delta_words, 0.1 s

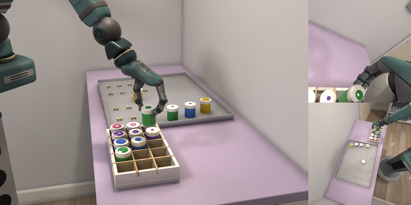R -19 359 873, 0 100 1, 90 0 -43, 33, tips 15 21 124, 22 68 126, 3 70 125. Base. Camera 504, -1 37 93, 100 2 0

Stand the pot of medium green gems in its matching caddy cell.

R left 14 up 1 near 54 cw 5 close 15t501515497i499491498m500494498 B500500500
